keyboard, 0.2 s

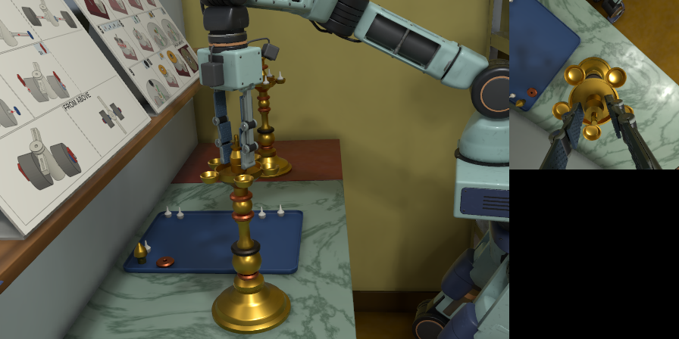R -53 304 883, -1 100 -1, 73 0 -68, 39. Base. Camera 630, -3 36 93, 100 7 0

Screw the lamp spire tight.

> a1 x39
